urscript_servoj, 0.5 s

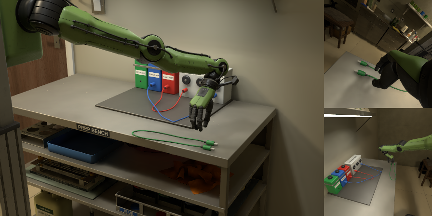R joints 56 34 15 -112 152, 424 -519 63, -5 0 -100, -99 12 5, 27, tips 15 26 124, 24 68 125, 6 68 125, -10 40 66. Torso joints 735. Base. Camera -844 -1140 654, 80 50 -35, 53 -85 0
servoj([0.9776, 0.5904, 0.2657, -1.9574, 2.6503])
rq_move(183)
set_thumb([0.015, 0.026, 0.124])
set_index([0.024, 0.068, 0.125])
set_middle([0.006, 0.068, 0.125])
set_ring([-0.010, 0.040, 0.066])
set_torso([0.735])
set_base([0.000, 0.000, 0.0000])

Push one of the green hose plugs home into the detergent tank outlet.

servoj([0.7841, 0.6016, 0.5546, -1.9828, 2.6362])
rq_move(182)
set_index([0.024, 0.068, 0.126])
set_ring([-0.010, 0.040, 0.065])
set_torso([0.737])
set_base([0.000, 0.000, -0.0004])
